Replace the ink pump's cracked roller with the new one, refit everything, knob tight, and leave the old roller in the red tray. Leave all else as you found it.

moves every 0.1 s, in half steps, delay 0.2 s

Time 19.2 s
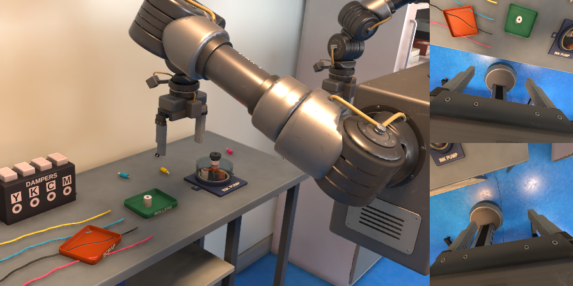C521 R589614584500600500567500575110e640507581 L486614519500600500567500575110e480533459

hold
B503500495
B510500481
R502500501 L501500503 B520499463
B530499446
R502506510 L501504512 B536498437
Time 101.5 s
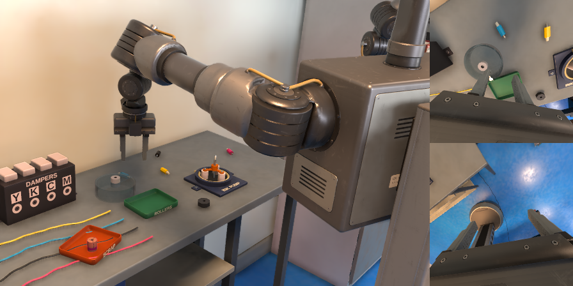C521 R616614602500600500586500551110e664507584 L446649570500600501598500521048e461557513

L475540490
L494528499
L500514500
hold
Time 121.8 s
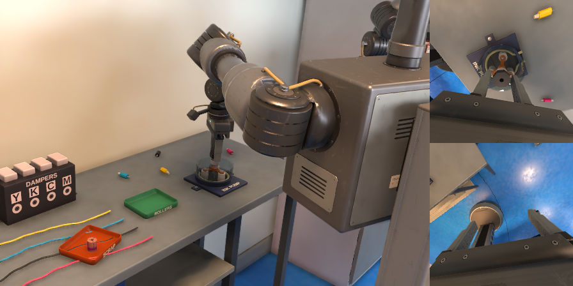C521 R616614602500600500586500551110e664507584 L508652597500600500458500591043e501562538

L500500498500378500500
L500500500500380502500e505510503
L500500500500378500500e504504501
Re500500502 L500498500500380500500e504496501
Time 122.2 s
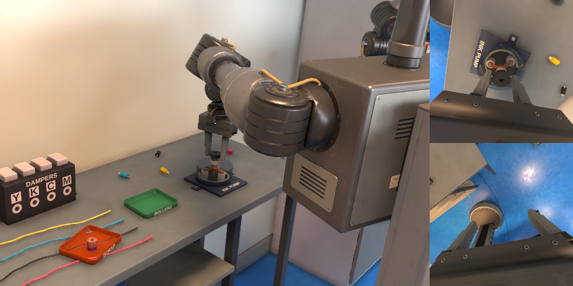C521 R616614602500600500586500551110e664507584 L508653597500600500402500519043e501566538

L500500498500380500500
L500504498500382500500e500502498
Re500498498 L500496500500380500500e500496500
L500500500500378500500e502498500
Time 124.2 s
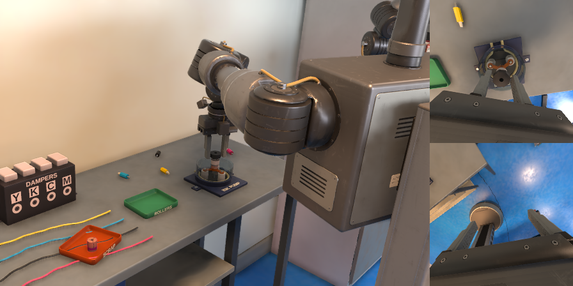C521 R616614602500600500586500551110e664507584 L508652597500600500585500553043e502568539

L500500498500500500484
Le496490501
hold
hold
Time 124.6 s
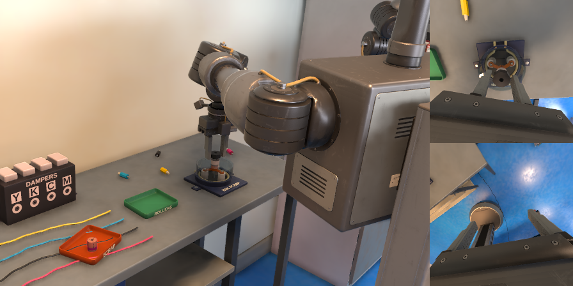C521 R616614602500600500586500551110e664507584 L509652597500600500584500555033e501568539

L500500500500506500500
L500500500500528500493
L500500500500556500504
L500500500500588500500
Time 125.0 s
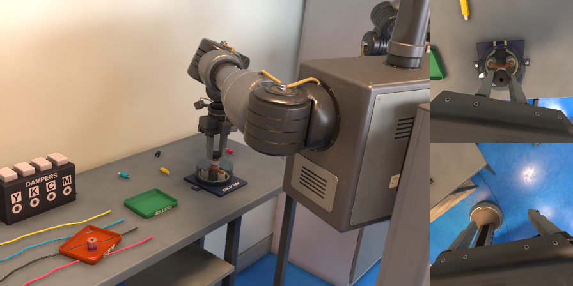C521 R616614602500600500586500551110e664507584 L509652597500600500585500552032e501567539

L500500500500608500500
L500500500500616500500
L500500500500618500500
L500500500500620500500
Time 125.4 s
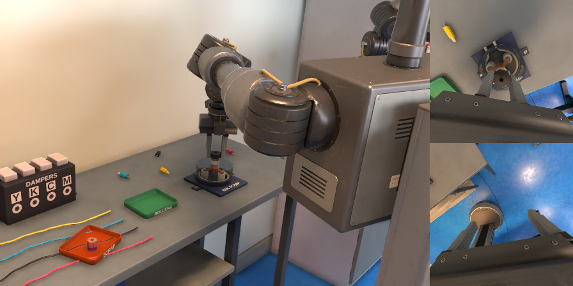C521 R616614602500600500586500551110e664507584 L509652597500600500598500482032e501563539

L500500500500620500500
L500500500500620500500e500494500
L500500500500620500500
L500500500498620500500e502504502
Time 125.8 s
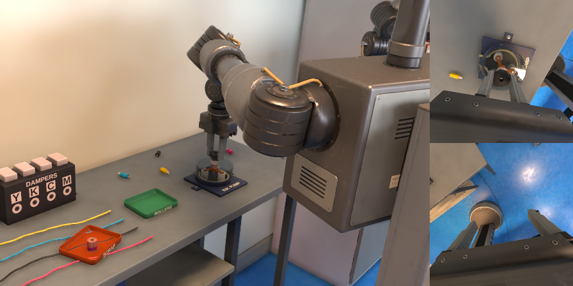C521 R616614602500600500586500551110e664507584 L508652597500600500562500421032e501560538

L500500498500622500500e502504498
L500500498500620500500e500506498
L500500498498622500500
L500500498500620500500e506500499
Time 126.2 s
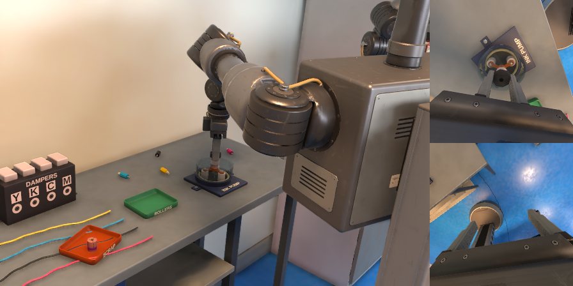C521 R616614602500600500586500551110e664507584 L508652597500600500483500401032e501560538

L500500498500622500500e500502500
L500500498500622500500e504506499
L500500498500620500500e506502499
L500500498500620500500e502500500
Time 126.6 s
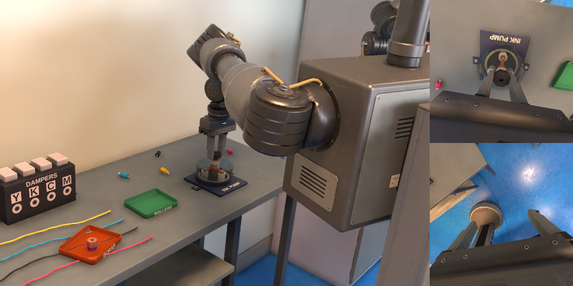C521 R616614602500600500586500551110e664507584 L509653597500600500415500447032e501560538

L500500498500620500500e502500500
L500500498500620500500e500506500
L500500498500622500500
L500500498500622500500e500498500
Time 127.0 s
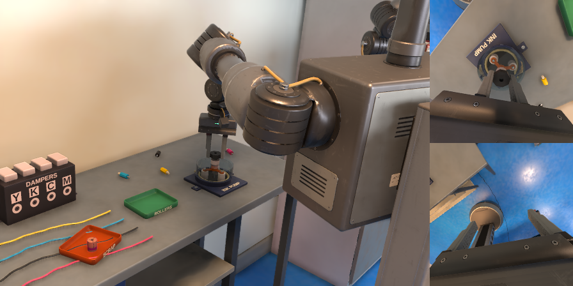C521 R616614602500600500586500551110e664507584 L509653597500600500403500526032e501560538

L500500498500620500500e500500500
L500500498500620500500e500504500
L500500500500618500500
L500500500500602500500
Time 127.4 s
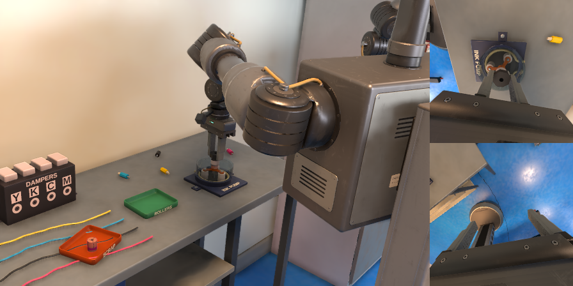C521 R616614602500600500586500551110e664507584 L509653597500600500455500589032e501560538

L500500500500580500500
L500500500500546500500
L500500500500518500500
hold
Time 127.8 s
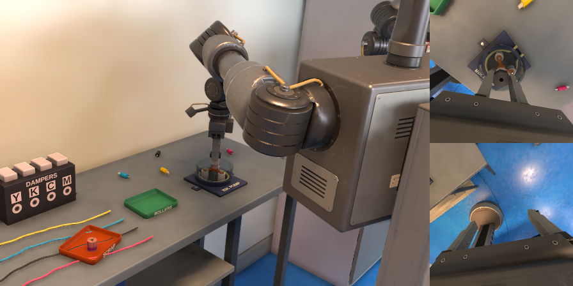C521 R616614602500600500586500551110e664507584 L509653597500600500518500598032e503557539

hold
L500500500500500500510
hold
hold
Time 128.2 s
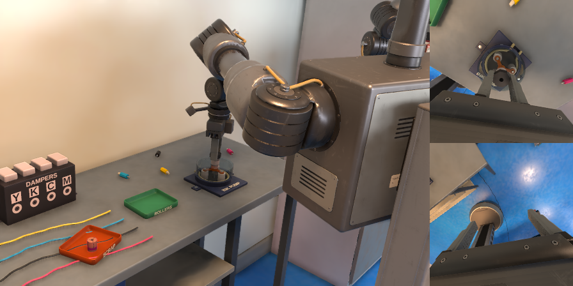C521 R616614602500600500586500551110e664507584 L509653597500600500521500598032e503557539

hold
L498500498500494500500
L498500498500472500500
L500500500500444500500
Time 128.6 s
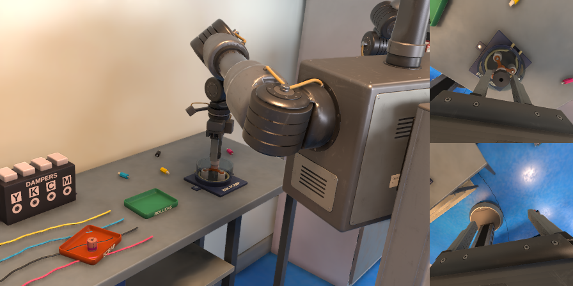C521 R616614602500600500586500551110e664507584 L509653597500600500520500598042e503557539

L500500500500414500500
L500500500500392500500
L498500500500382500500
L500500500500380500500
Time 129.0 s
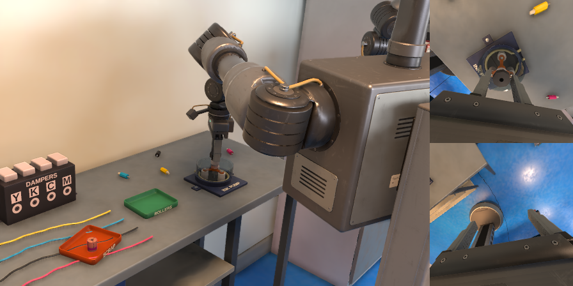C521 R616614602500600500586500551110e664507584 L509653597500600500468500595042e502560539

L500500500500380502500
L500500498500380502500
L500500498500380500500e496512499
L500500500500380500500e498502502
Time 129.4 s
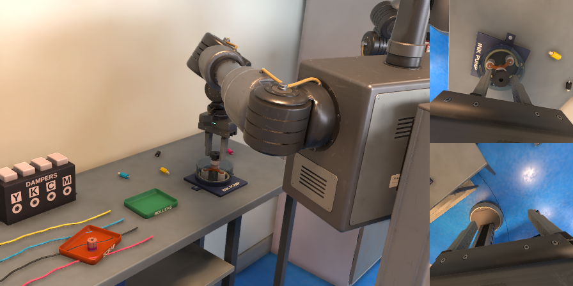C521 R616614602500600500586500551110e664507584 L509653597500600500408500540042e501566539

L500500500500378500500e502498498
L500498500500380500500e500500500
L500496500500380500500e500498498
L500502498500380500500e498500498
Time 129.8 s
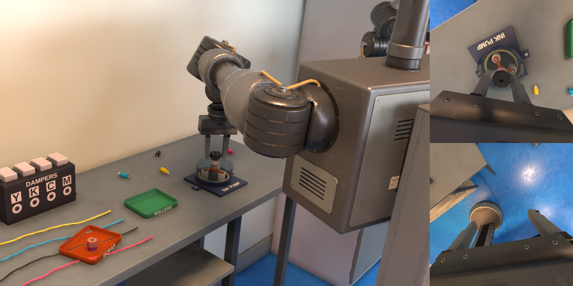C521 R616614602500600500586500551110e664507584 L508653597500600500409500459042e501566539

L500500500500380502500e502498502
Re500500500 L500500500500378500500e502500500
L500500500500380500500e502502500
L500498500500378500500e502498500
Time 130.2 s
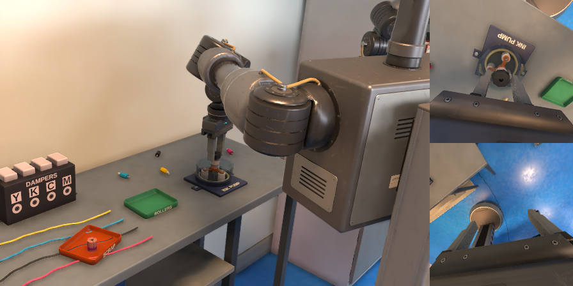C521 R616614602500600500586500551110e664508583 L509653597500600500469500405042e501566539

L500502498500380500500e498502500
L500500500500378500500e500502500
L498498500500380500500e498500502
L500500498500378500500e500498498
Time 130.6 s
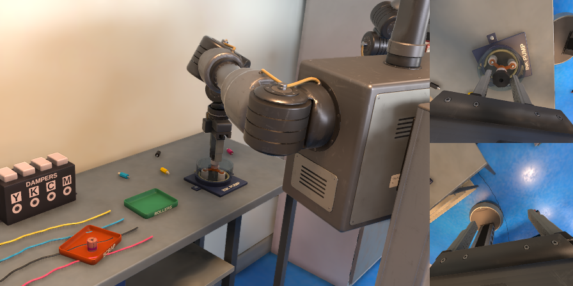C521 R616614602500600500586500551110e664507584 L508653597500600500550500413042e501566539

L500500498500380500500e498502500
L500500500500380500500e502500498
L500502500500380500500e502502498
L500498500500382500500e500498500
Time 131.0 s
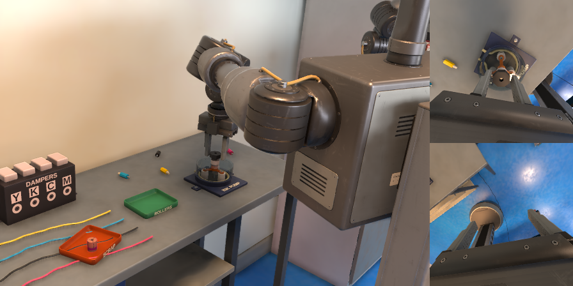C521 R616614602500600500586500551110e664507584 L508653597500600500599500489042e501566539

L500498498500398500500
L500500498500420500500
L500500500500454500500
hold
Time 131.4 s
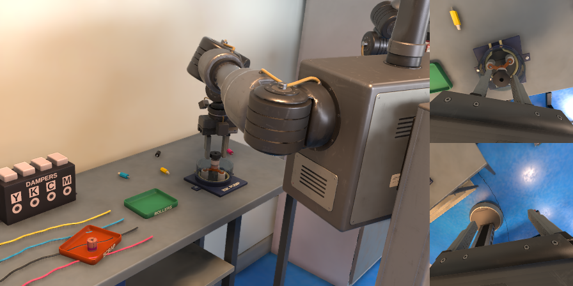C521 R616614602500600500586500551110e664507584 L509653597500600500588500547042e501567539

hold
L500500500500500500484
hold
hold
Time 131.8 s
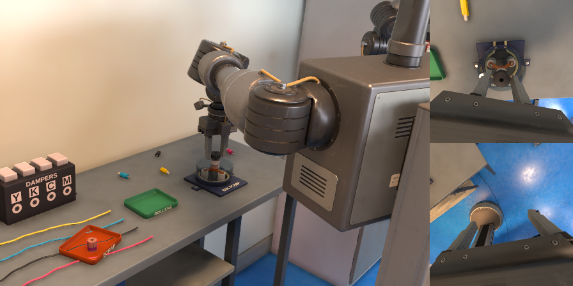C521 R616614602500600500586500551110e664507584 L508653597500600500584500554041e501568539

hold
L500500498500506500500
L500500498500528500493
L500500498500556500504
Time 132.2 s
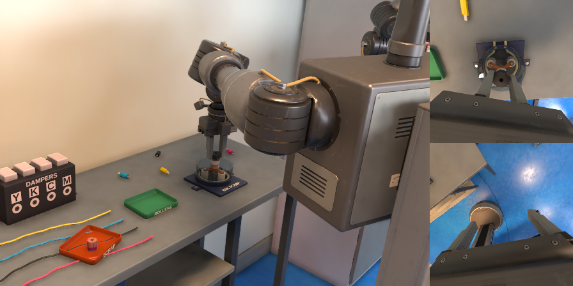C521 R616614602500600500586500551110e664507584 L508653597500600500584500554032e501568539

L500500498500588500500e498474498
L500500498500608500500
L500500498500618500500
L500500498500620500500
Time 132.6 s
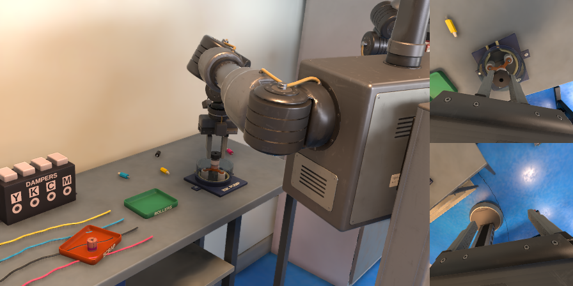C521 R616614602500600500586500551110e664507584 L509653597500600500600500503032e501564539

L500500498500620500500
L500500498498622500500e502492502
L500500498498622500500e500502502
L500500498498620500500e500502502
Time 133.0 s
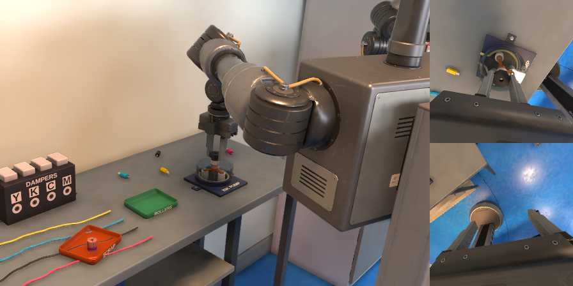C521 R616614602500600500586500551110e664507584 L509653597500600500569500428033e501560538

L500500498498622500500e502498502
L500500498498622500500e502498502
L500500498500620500500e504504499
L500500498500620500500e502506498
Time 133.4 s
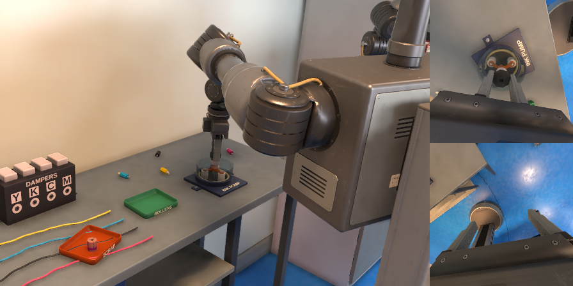C521 R616614602500600500586500551110e664507584 L509653597500600500493500400032e501560538

L500500500500622500500
L500500500500622500500e502498500
L500500500500620502500e502502502
L500500500500620500500e502508500
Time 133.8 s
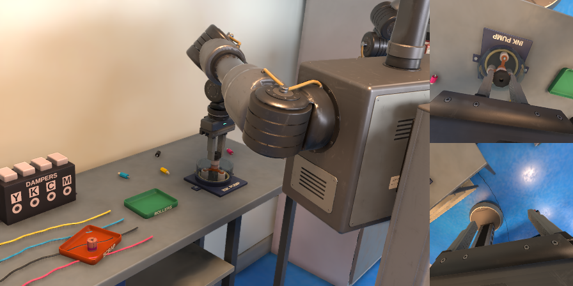C521 R616614602500600500586500551110e664507583 L509653597500600500421500438032e501560538

L500500500500620500500e502502500
L500500500500622502500e502498502
L500500500500622502500e502498502
L500500500500622500500e504496501
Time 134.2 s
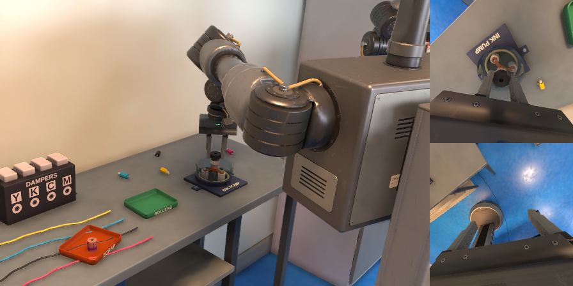C521 R616614602500600500586500551110e664507584 L509653597500600500401500516032e501560538

L500500500500620500500e504498501
L500500500500620500500e498502502
L500500500500622500500e498504502
L500500500500618500500
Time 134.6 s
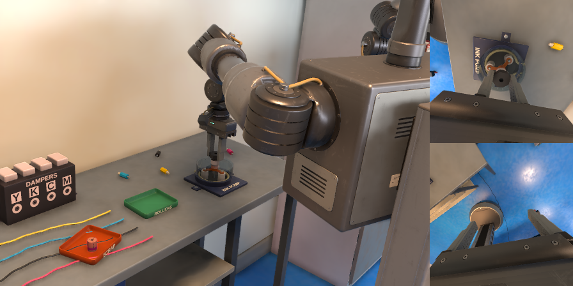C521 R616614602500600500586500551110e664507584 L508653597500600500446500584032e502560539

L500500500502602500500
L500500500502580500500
L500500500500546500500
hold
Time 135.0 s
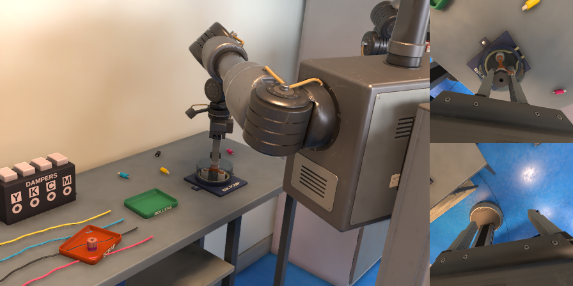C521 R616614602500600500586500551110e664507584 L508653597500600500513500599032e503558539

hold
hold
L500500498500500500510
hold
hold
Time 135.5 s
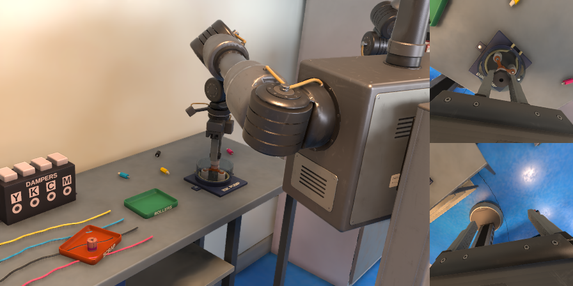C521 R616614602500600500586500551110e664507584 L508653597500600500521500598032e503557539

hold
L500498500502494500500
L500498500502472500500
L500500500500444500500
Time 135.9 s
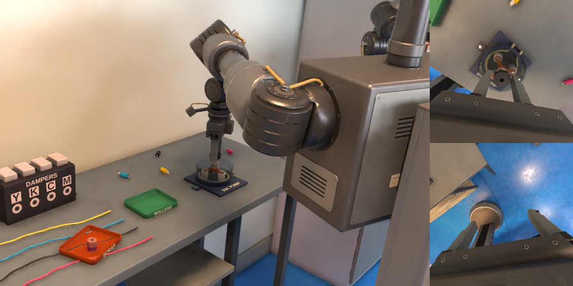C521 R616614602500600500586500551110e664507584 L509653597500600500520500598042e502557539

L500502500500414500500
L500500500500394500500
L498498500500382500500
L498500500500378500500
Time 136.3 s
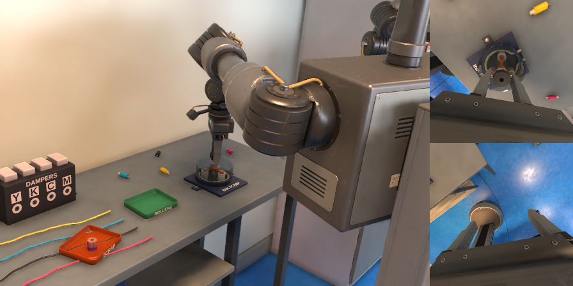C521 R616614602500600500586500551110e664507584 L509653597500600500468500595042e501560539

L500500500500378500500
L500500498500380500500
L500500498500380500500e498514500
L500500500500380500500e500502502
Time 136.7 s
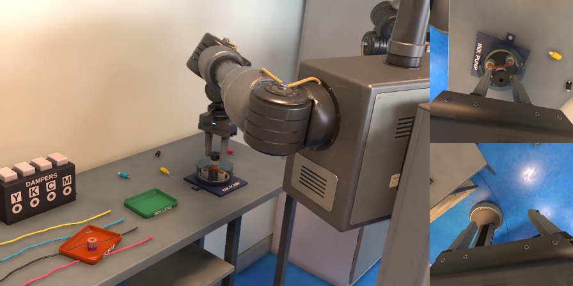C521 R616614602500600500586500551110e664507584 L509653597500600500408500540042e501566539

L500500500500380500500e502496498
L500500500500380500500
L500498500500380500500e500500500
L500500498500380500500e500500500
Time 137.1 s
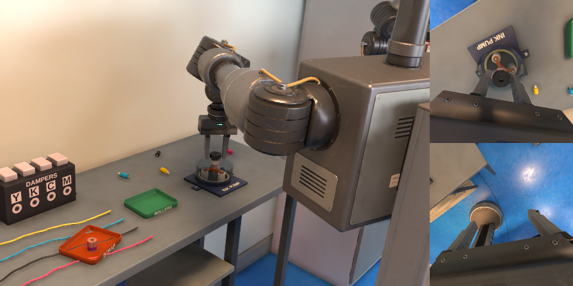C521 R616614602500600500586500551110e664507584 L508653597500600500409500459042e501566539

Re502502500 L500500500500380500500e502496500
L500500500500378500500e500498500
L500502500500378500500e500500498
L500496500500378500500e498496502
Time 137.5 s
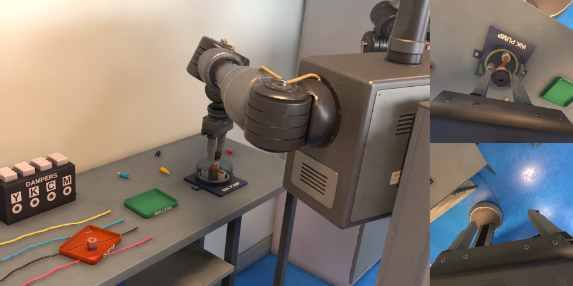C521 R616614602500600500586500551110e664507584 L508653597500600500469500405042e501566539

L500500498500380500500e500502498
L498500498500380500500e500502502
Re498498500 L500500500500378500500e502500500
L500500500500380500500e502500498
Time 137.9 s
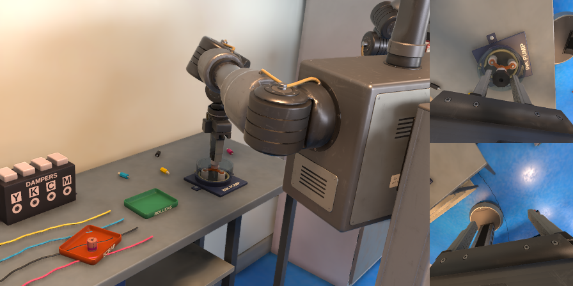C521 R616614602500600500586500551110e664507584 L508653597500600500550500413042e501566539

L502502498500380500500e500502498
L500496500500380500500e500494502
L500500498500378500500e502498498
L498500500500380500500
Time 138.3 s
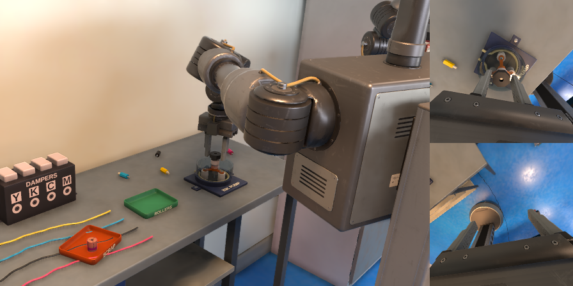C521 R616614602500600500586500551110e664507584 L509653597500600500598500478042e501566539

L500498500500396500500
L500502500500422500500
L500500500500456500500
L500500500500482500500
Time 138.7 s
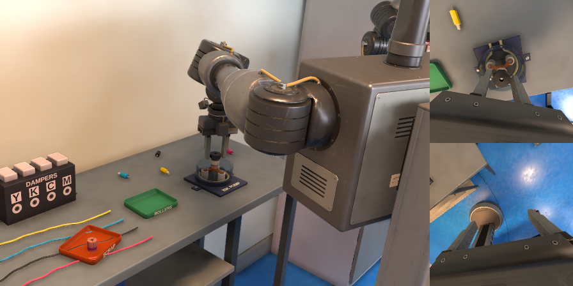C521 R616614602500600500586500551110e664507584 L509653597500600500588500547042e502568539

hold
L500500498500500500484
Le496494499
hold
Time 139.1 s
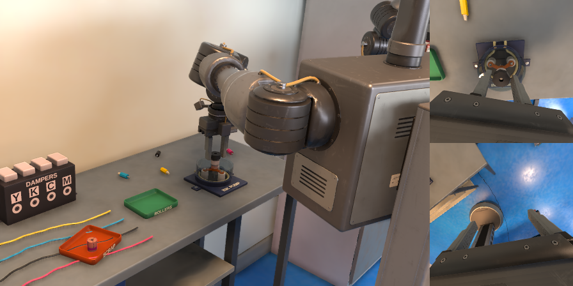C521 R616614602500600500586500551110e664507584 L509653597500600500584500554042e502569539

hold
L500498500500504500500
L500498500500528500500
L500498500500556500493
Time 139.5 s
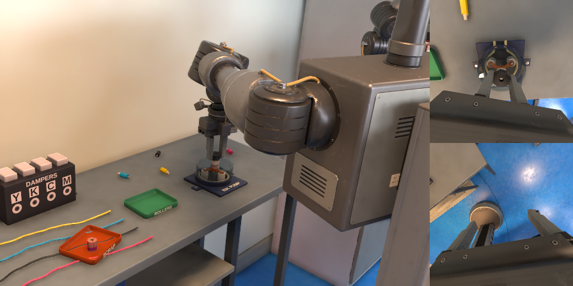C521 R616614602500600500586500551110e664507584 L509653597500600500584500554033e501568539

L500498500500588500504
L500498500500608500500
L500498500500618500500e498470500
L500498500500620500500
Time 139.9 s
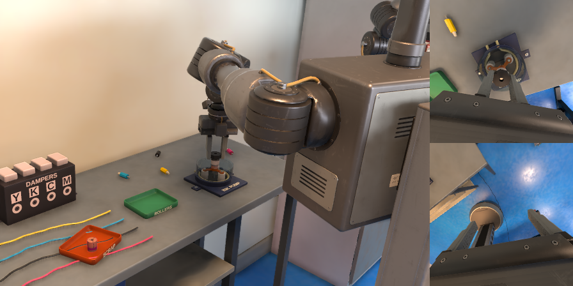C521 R616614602500600500586500551110e664507584 L509653597500600500600500503032e501566539

L500498500500620500500
L500498500500620500500
L500500500500620500500e500496500
L500500500500620500500
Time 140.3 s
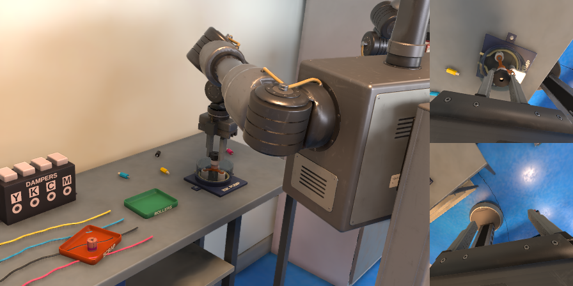C521 R616614602500600500586500551110e664507584 L508653597500600500570500428032e501560538

L500498500498620500500e502502502
L502498500498622500500e503502503
L502498498498620500500e502504502
L500498498500620500500e502500498
